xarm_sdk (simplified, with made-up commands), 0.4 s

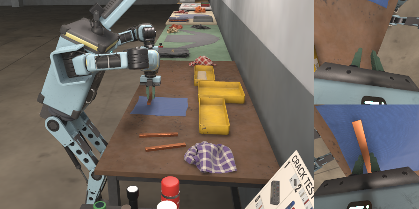R 398 -9 55, -1 0 -100, 100 0 -1, 20. L 351 281 164, 1 0 -100, -100 0 -1, 27. Base. Camera 661 -1750 701, -12 92 -37, 99 12 -1
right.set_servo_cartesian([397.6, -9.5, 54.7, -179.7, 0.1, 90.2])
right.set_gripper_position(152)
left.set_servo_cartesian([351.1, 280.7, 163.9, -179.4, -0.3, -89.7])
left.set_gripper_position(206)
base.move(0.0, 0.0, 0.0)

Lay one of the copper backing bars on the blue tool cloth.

right.set_servo_cartesian([397.4, -9.5, 27.1, -179.8, 0.1, 90.2])
right.set_gripper_position(2)
left.set_servo_cartesian([351.0, 280.7, 163.9, -179.4, -0.3, -89.7])
base.move(0.1, 0.1, 0.0)
